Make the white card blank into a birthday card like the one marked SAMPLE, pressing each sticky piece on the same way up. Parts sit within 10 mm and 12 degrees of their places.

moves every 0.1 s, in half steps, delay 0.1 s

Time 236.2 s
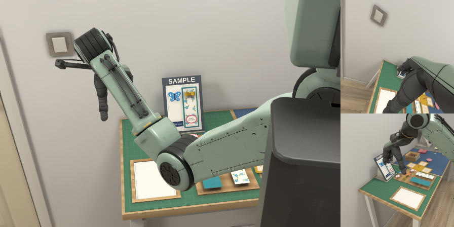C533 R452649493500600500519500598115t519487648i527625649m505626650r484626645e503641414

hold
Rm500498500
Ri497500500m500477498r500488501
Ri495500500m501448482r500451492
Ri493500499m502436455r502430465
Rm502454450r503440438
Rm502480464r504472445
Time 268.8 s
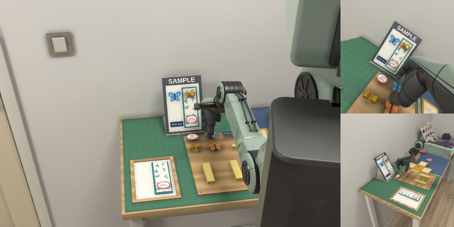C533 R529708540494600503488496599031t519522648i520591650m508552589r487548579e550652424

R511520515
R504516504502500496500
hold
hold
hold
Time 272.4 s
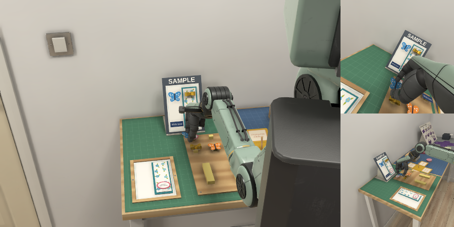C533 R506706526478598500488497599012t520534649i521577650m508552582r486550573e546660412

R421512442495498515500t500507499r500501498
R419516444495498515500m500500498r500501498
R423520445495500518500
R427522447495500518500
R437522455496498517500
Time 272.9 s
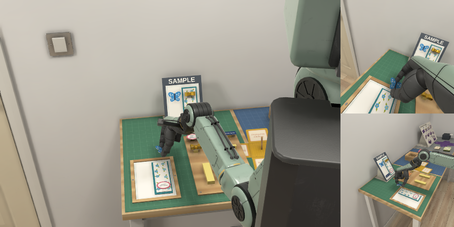C533 R484710510464593496488499599011t519535649i521577650m508553579r486551570e543664402

R451526464498498515500
R466528474498500513500
R480528483498500510500
R490522492498500507500
R497512500
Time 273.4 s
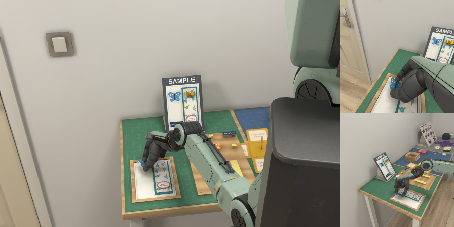C533 R473717502453588494487500599011t519535649i521577650m508553579r486551569e542665398

hold
hold
R501500499
hold
R500500500
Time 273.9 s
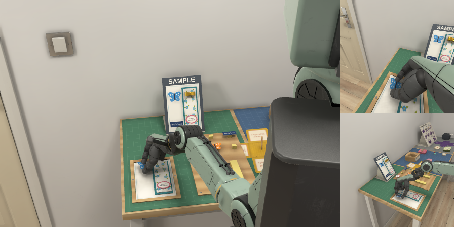C533 R472718502453588494487500599011t519535649i521577650m508553579r486551569e542665398

hold
Rt501503499i500497499
R500502500t500499500i500499500
Ri500501500
hold
Rt500499500i500501500
Ri500502500
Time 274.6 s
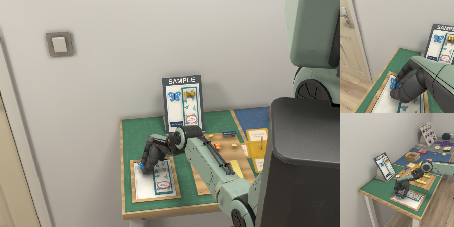C533 R472718502453588494487500599013t519533649i521578650m508553579r486551569e542665398

Rt500495500i499505500m500500501r500500501
Rt500492500i499508500m500500502r500498505
Rt500492500i499508500r500498507
Rm500497506r500499506
Rt500498500m500499508r500499505
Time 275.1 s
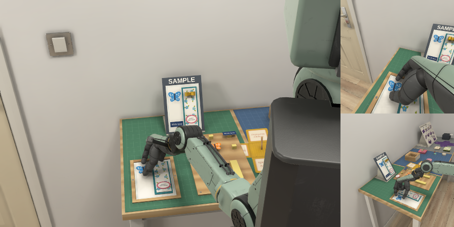C533 R472718502453588494487500599026t519525649i520587650m508553581r486549575e542665398

Rm500500507
R501496501r500500502
R500488503503502500500m500501502r500500501
R497484514506504500500t501501500
R493488528506502500500
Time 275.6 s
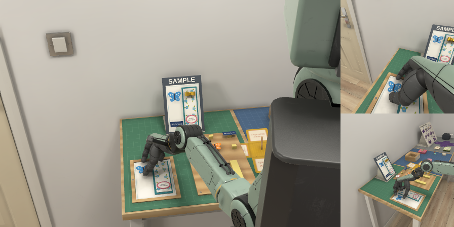C533 R472717503453588496488498599028t519524649i520588650m508552589r486548579e542665398

R490494536
R491502535503502500500
R495506524
R498508510
R500508503
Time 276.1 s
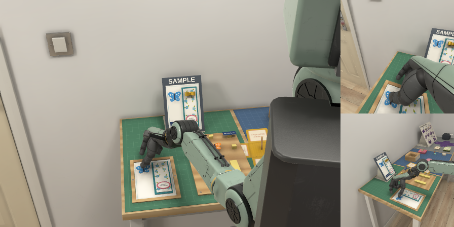C533 R470717511452588499489496599027t520525649i520588650m508553589r486548579e539662404

R500510500
R500510500
hold
R499510499t498500499
hold
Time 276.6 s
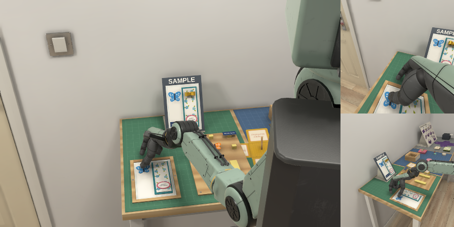C533 R470717512452588499489496599027t521524649i520588650m508553589r486548579e539662405

hold
R504494502501500499500t497501500
R513478505500500494500
R533462516502500490500t499501500
R558456525503500486500t501500500
R576456533502500485500
